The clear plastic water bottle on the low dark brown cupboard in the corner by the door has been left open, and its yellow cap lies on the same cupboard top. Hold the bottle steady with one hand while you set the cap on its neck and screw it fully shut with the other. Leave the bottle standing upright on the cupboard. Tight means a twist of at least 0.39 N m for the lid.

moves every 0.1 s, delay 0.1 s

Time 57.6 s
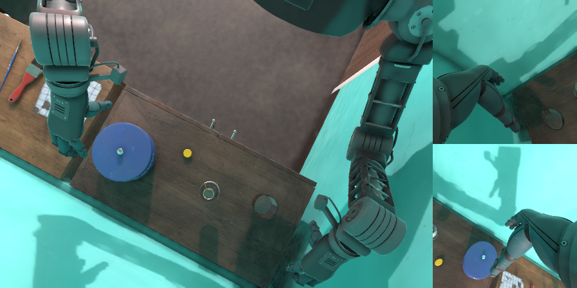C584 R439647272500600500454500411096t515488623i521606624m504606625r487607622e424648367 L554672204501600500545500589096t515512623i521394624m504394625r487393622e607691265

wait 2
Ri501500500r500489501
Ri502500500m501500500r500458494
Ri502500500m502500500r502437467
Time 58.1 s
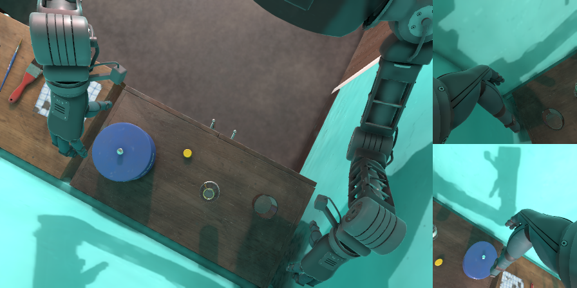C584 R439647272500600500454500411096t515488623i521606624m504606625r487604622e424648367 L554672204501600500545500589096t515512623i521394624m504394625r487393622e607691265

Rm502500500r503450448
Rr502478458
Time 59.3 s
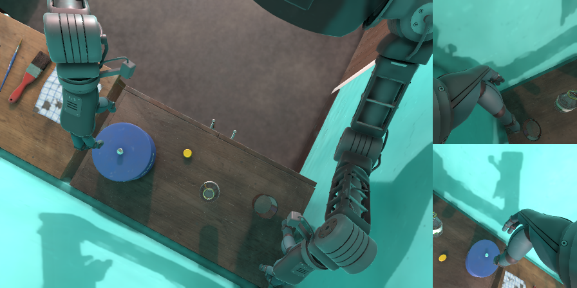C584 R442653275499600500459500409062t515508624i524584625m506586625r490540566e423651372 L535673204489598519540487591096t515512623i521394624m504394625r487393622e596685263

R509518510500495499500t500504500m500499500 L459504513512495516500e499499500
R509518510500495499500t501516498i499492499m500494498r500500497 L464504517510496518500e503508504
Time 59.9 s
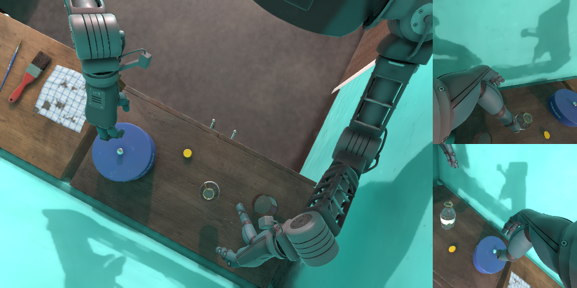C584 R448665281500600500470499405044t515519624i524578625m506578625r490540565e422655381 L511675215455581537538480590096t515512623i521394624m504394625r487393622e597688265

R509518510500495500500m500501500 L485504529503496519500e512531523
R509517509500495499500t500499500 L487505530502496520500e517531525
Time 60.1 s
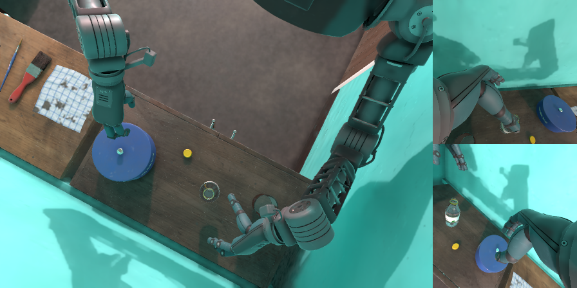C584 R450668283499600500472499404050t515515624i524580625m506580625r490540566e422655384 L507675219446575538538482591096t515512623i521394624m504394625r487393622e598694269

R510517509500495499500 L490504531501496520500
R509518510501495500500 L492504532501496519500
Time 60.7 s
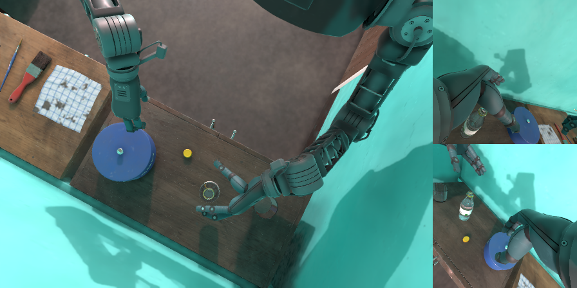C584 R456680289500600500484500401052t515514624i524580625m506580625r490540566e422657393 L499677241415541533534496594096t515512623i521394624m504394625r487393622e608713288

R507516509500495500500 L491505533501496519500e514517537
R507513507500496500500 L492504531501496519500e513514535
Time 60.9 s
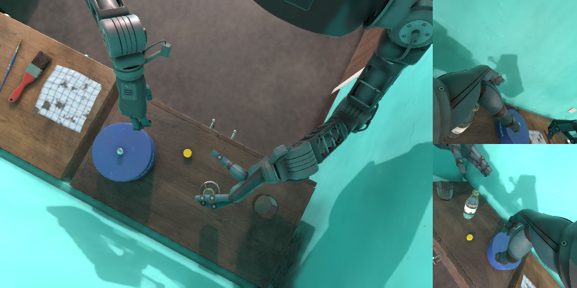C584 R458684291500600500488500401052t515514624i524580625m506580625r490540566e422657395 L497677248409529530532500595096t515512623i521394624m504394625r487393622e611718296

R506511506500497500500 L492504529501497518500e510511534
R504508504 L494503523501497514500e506508527
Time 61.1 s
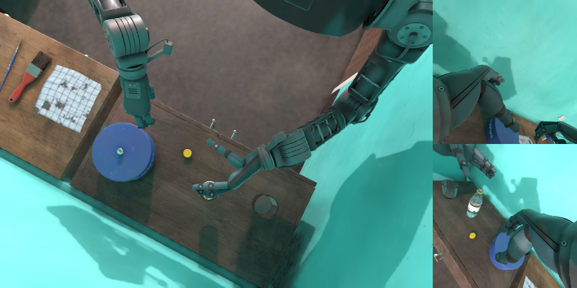C584 R460687292500600500491500400052t515514624i524580625m506580625r490540566e422657398 L495677254405516528528503596096t515512623i521394624m504394625r487393622e614721304

R502505502500499499500 L496501516501498510500e504505518
R501503501 L498500508500499506500
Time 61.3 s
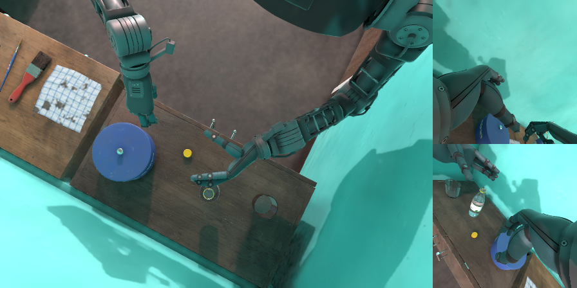C584 R461689293500600500492500400052t515514624i524580625m506580625r490540566e423657399 L494678260403505526526505596096t515512623i521394624m504394625r487393622e616722310

L499500502
hold
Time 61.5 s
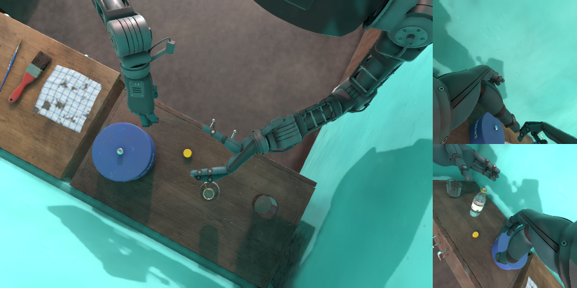C584 R461689294500600500493500400052t515514624i524580625m506580625r490540566e423657399 L494678262403500525525507597096t515512623i521394624m504394625r487393622e616723312

hold
hold
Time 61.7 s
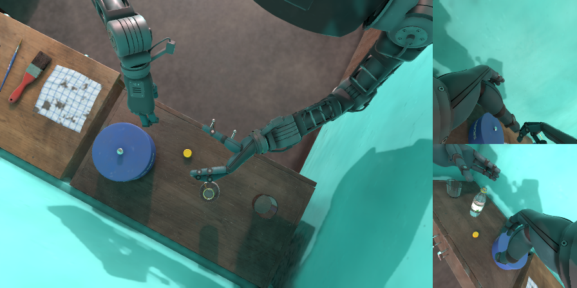C584 R461689294500600500493500400052t515514624i524580625m506580625r490540566e423657399 L493678262403500525525507597096t515512623i521394624m504394625r487393622e616723313

B503500506
B510500520
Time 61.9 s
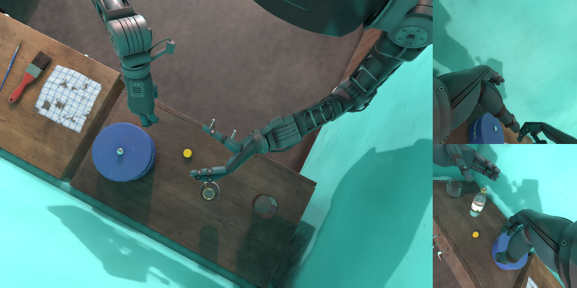C584 R461689294500600500493500400052t515514624i524580625m506580625r490540566e423657399 L494678262403500525525507597096t515512623i521394624m504394625r487393622e616723312

B519500539
B526499554
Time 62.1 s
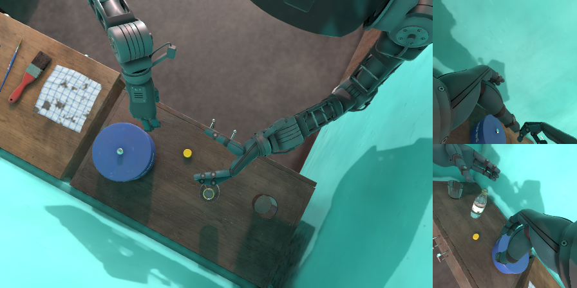C584 R463690288500600500497500400052t515514624i524580625m506580625r490540566e421657395 L496678258402500521521507598096t515512623i521394624m504394625r487393622e617723312

B530498561
B529497559
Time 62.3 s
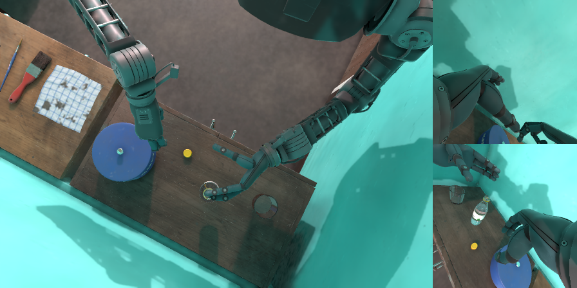C584 R467689274500600500505500400052t515514624i524580625m506580625r490540566e417657379 L503678247401500513513507599096t515512623i521394624m504394625r487393622e618723312

B524496549
B515497532
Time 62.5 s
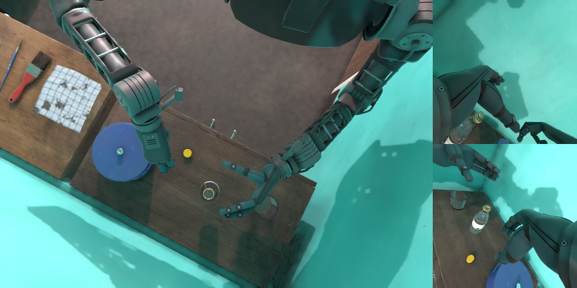C584 R472689261500600500514500401052t515514624i524580625m506580625r490540566e413657361 L510678237400500504504507600096t515512623i521394624m504394625r487393622e620723312

R500500502 B506499513
hold
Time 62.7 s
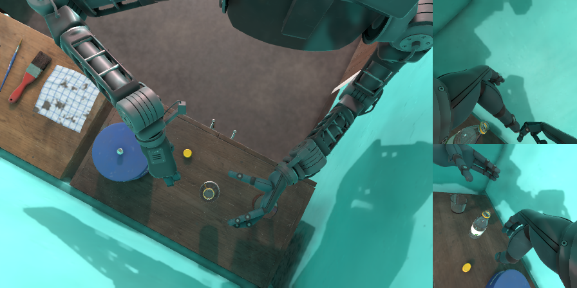C584 R474689255500600500518500402052t515514624i524580625m506580625r490540566e411657349 L514678232400500500500507600096t515512623i521394624m504394625r487393622e620723312

hold
hold
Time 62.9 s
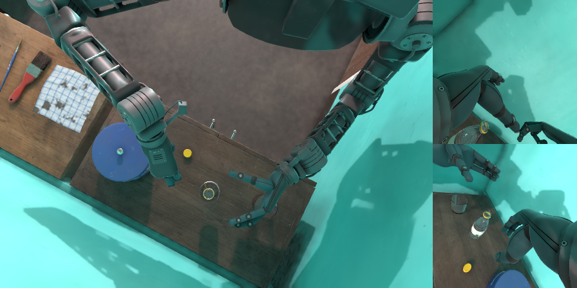C584 R474689256500600500517500402052t515514624i524580625m506580625r490540566e411657348 L514678233400500501501507600096t515512623i521394624m504394625r487393622e620723312

hold
hold
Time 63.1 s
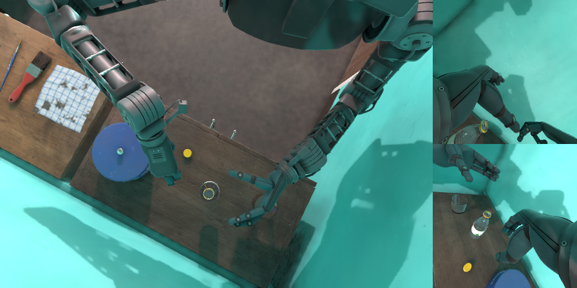C584 R474689256500600500517500402052t515514624i524580625m506580625r490540566e412657349 L513678233400500501501507600096t515512623i521394624m504394625r487393622e620723312

hold
R501511503500498500500 L499508500e506499500
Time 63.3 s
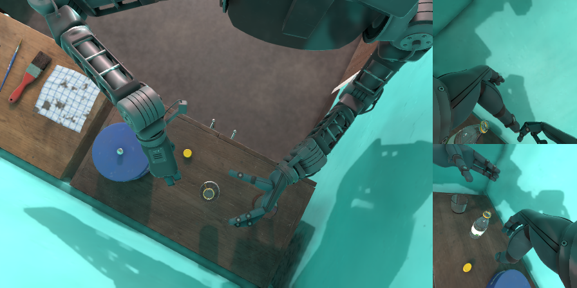C584 R474689256500600500517500402052t515514624i524580625m506580625r490540566e412657349 L514678233400500501501507600096t515512623i521394624m504394625r487393622e620723312

R502524506500496500500 L499517500500499500500e508500503
R503539510500493500500 L499529500
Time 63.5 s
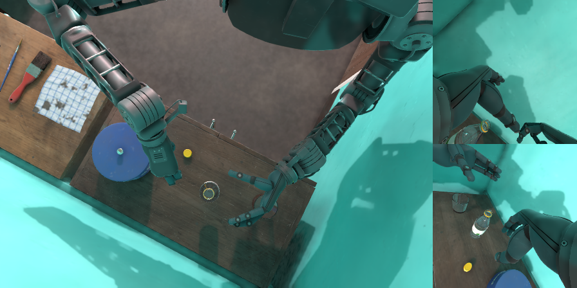C584 R474692257500600500519500402052t515514624i524580625m506580625r490540566e411657350 L513680233400500500500507600096t515512623i521394624m504394625r487393622e621723312

R503549513500492500500 L499536500500498500500
R503554514500491500500 L498539500
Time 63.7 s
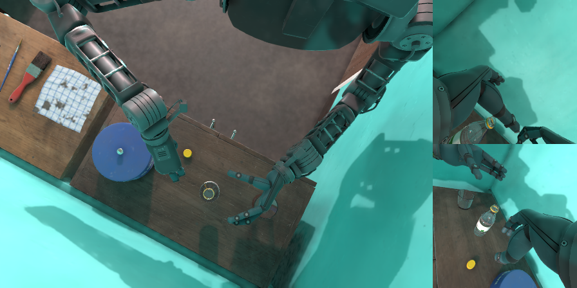C584 R475701259500600500524500403052t515514624i524580625m506580625r490540566e411657352 L513687233400500500500507600096t515512623i521394624m504394625r487393622e623723313

R503554514500491500500 L498540500500498500500
R503554513500491500500 L498540500
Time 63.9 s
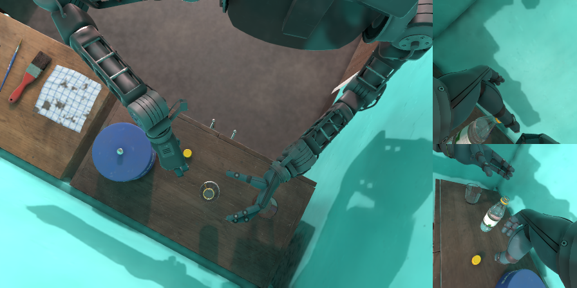C584 R476713262500600501531500405052t515514624i524580625m506580625r490540566e411658355 L513695233400500498498507600096t515512623i521394624m504394625r487393622e624724316

R503554512499492500500 L498539500501498500500
R503552510499494500500 L498536500
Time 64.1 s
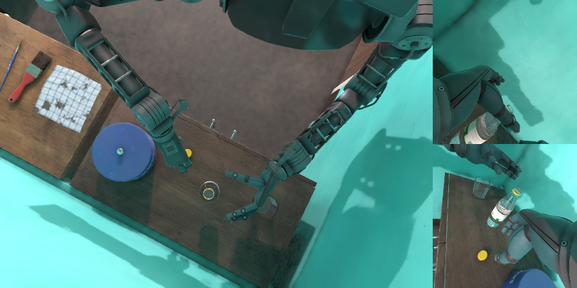C584 R477724264500600500537500407052t515514624i524580625m506580625r490540566e412660357 L512703233400500497497507600096t515512623i521394624m504394625r487393622e625724318

R502547507500496500500 L498533500500499500500
R501539503 L499528499500499500500
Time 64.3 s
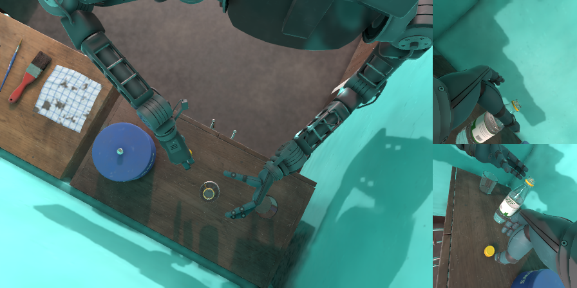C584 R477735266500600500541500409052t515514624i524580625m506580625r490540566e412663358 L512711233400500496496506600096t515512623i521394624m504394625r487393622e625724320

R500530501500499500500 L499522499
R499520500 L499515500500499500500
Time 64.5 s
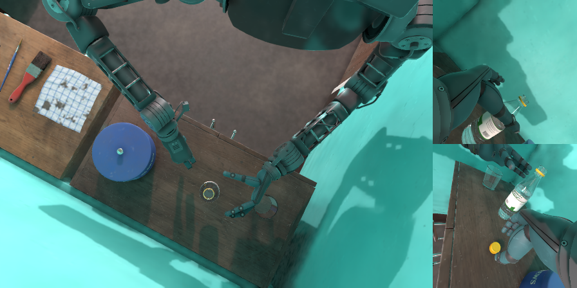C584 R477741267500600500542500409052t515514624i524580625m506580625r490540566e413666357 L512715233400500495495507600096t515512623i521394624m504394625r487393622e626724320

R500512500 L499509500
R500506500
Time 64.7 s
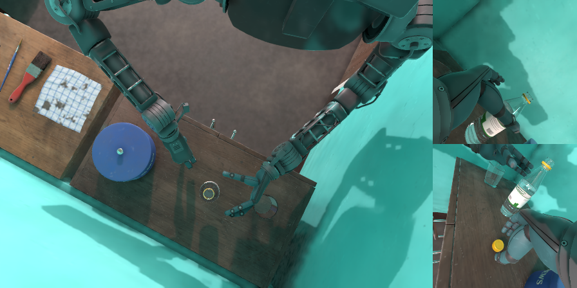C584 R477747267500600500542500409052t515514624i524580625m506580625r490540566e414669357 L512719233400500495495507600096t515512623i521394624m504394625r487393622e625724320

R500502500
hold
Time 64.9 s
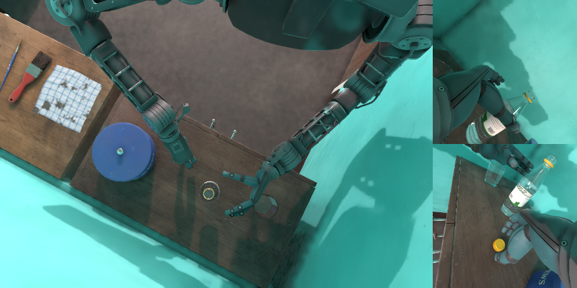C584 R477748267500600500542500409052t515514624i524580625m506580625r490540566e414669356 L512720233400500495495507600096t515512623i521394624m504394625r487393622e625724320

hold
R500500499
R500503498
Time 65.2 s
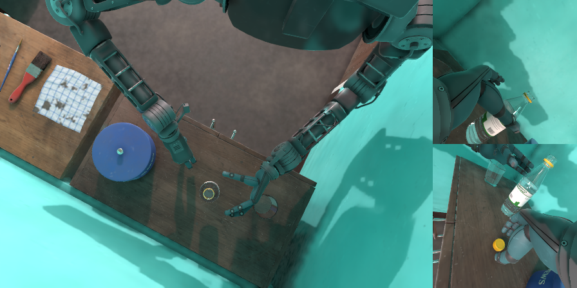C584 R477748267500600500542500409052t515514624i524580625m506580625r490540566e414669356 L512720233400500495495507600096t515512623i521394624m504394625r487393622e625724320

R499505498
R499506498
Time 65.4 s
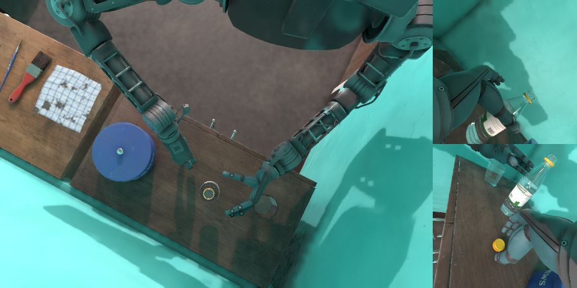C584 R477748266500600500542500409052t515514624i524580625m506580625r490540566e414670356 L512720233400500495495507600096t515512623i521394624m504394625r487393622e625724320

R499505498
R500505498
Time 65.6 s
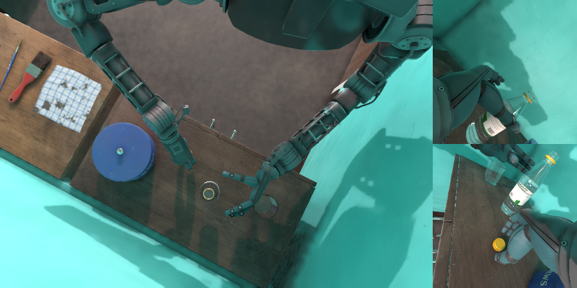C584 R477750266500600500542500409052t515514624i524580625m506580625r490540566e414670356 L512720233400500495495507600096t515512623i521394624m504394625r487393622e625724320

R500505499
R500506500
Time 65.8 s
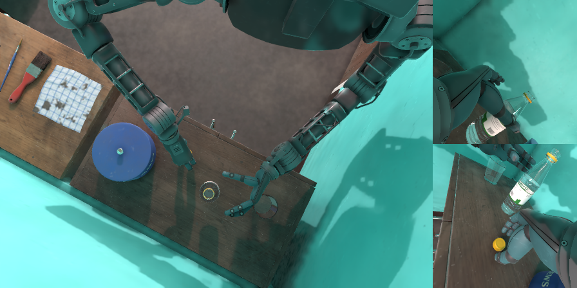C584 R477751265500600500542500409052t515514624i524580625m506580625r490540566e415671355 L512720233400500495495507600096t515512623i521394624m504394625r487393622e625724320

R500506500
R500505500
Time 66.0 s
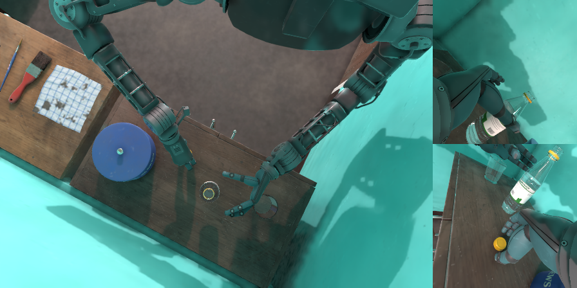C584 R477752265500600500542500409052t515514624i524580625m506580625r490540566e415672355 L512720233400500495495507600096t515512623i521394624m504394625r487393622e625724320

R500505500
R500505500
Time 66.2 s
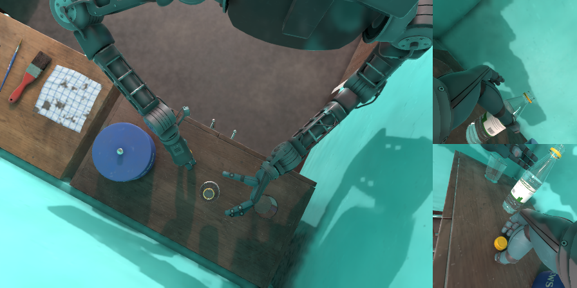C584 R477753265500600500542500409052t515514624i524580625m506580625r490540566e415672355 L512720233400500495495507600096t515512623i521394624m504394625r487393622e625724320

R500505500
R500500500
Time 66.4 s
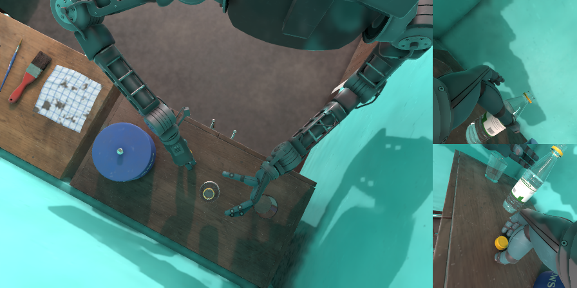C584 R477754265500600500542500409052t515513624i524580625m506579625r490540566e415673355 L512720233400500495495507600096t515512623i521394624m504394625r487393622e625724320

hold
hold
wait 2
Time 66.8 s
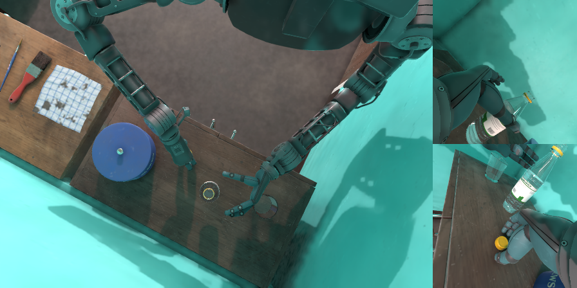C584 R477754265500600500542500409052t515513624i524580625m506580625r490540566e415673355 L512720233400500495495507600096t515512623i521394624m504394625r487393622e625724320

Rm500501501
R500500501t500506500i500494500m500495500
R500500502t500512500i500488500m500488500
R501500503t500512500i500488500m500488500
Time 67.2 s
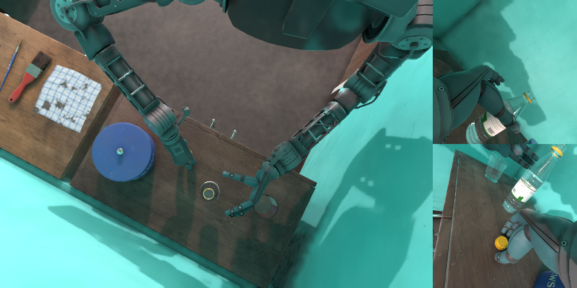C584 R477754265500600500542500409050t515514624i524579625m506579625r490540566e415673355 L512720233400500495495507600096t515512623i521394624m504394625r487393622e625724320

Rt500511500i500488500m500488500
Rt500510500i500495500m500495500
